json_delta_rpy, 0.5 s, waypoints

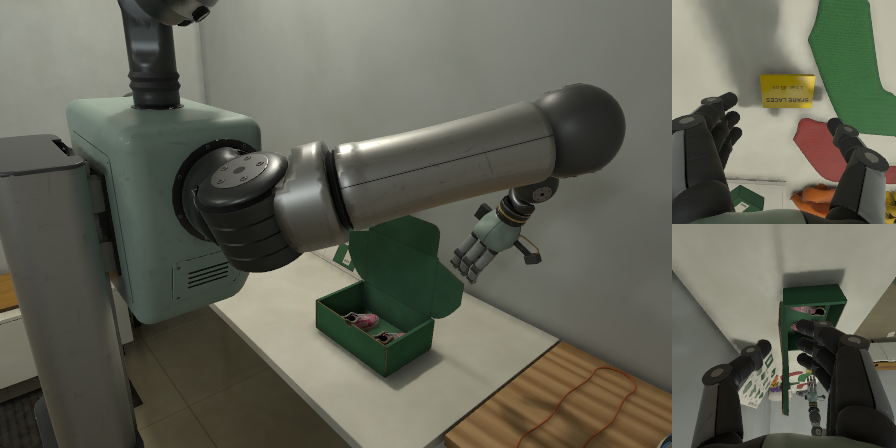R 608 -183 264, 1 42 -91, -100 -3 -2, 29, tips 0 -24 145, 23 23 146, 0 23 146, -23 23 146. L 438 631 88, 0 -1 -100, 0 100 -1, 103, tips 0 61 145, 23 -60 146, 0 -60 147, -23 -60 147. Base. Camera -161 -653 702, 59 71 -38, 78 -63 2

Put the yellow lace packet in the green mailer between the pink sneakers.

{"right": {"position": {"x": 0.2, "y": 0.1, "z": -0.1}, "rotation": {"roll": 0.1, "pitch": 0.0, "yaw": 0.0}, "thumb": {"thumb_x": 0.0, "thumb_y": -0.4, "thumb_z": 0.1}, "index": {"index_x": 0.0, "index_y": 0.4, "index_z": 0.1}, "middle": {"middle_x": 0.0, "middle_y": 0.4, "middle_z": 0.1}, "ring": {"ring_x": 0.0, "ring_y": 0.4, "ring_z": 0.1}}, "left": {"position": {"x": -6.2, "y": -3.1, "z": -68.4}, "rotation": {"roll": 0.3, "pitch": 0.0, "yaw": 3.6}, "thumb": {"thumb_x": 0.0, "thumb_y": 0.0, "thumb_z": -0.1}, "index": {"index_x": 0.0, "index_y": -0.6, "index_z": 0.8}, "middle": {"middle_x": 0.0, "middle_y": -0.4, "middle_z": -0.1}, "ring": {"ring_x": 0.0, "ring_y": -0.4, "ring_z": -0.1}}}
